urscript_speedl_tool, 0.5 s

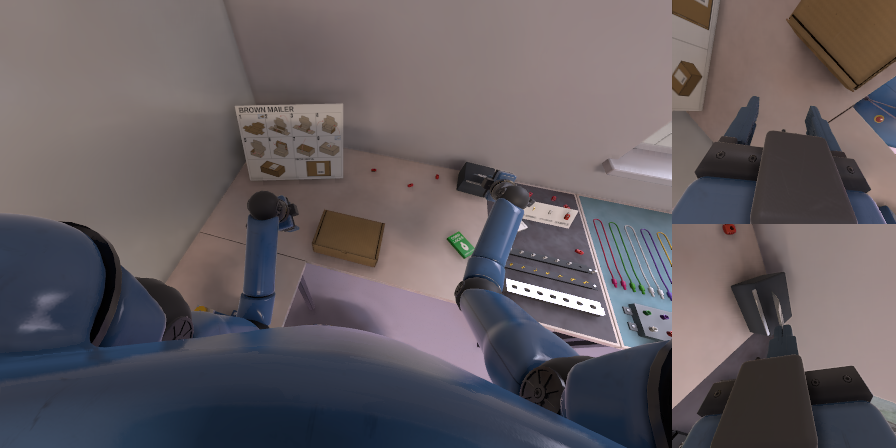R 564 647 568, 30 53 79, 19 -85 50, 0. L -151 671 417, 11 91 41, 29 37 -88, 68. Base. Camera 809, 0 86 51, 100 0 0

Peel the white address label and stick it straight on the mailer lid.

speedl(in_tool([0.104, -0.039, -0.071, 0.00, 0.02, -0.01]), a=5) # right
rq_move(255) # right
speedl(in_tool([0.000, 0.000, 0.000, 0.00, 0.00, 0.00]), a=5) # left
rq_move(71) # left
set_base([0.000, 0.000, 0.000])
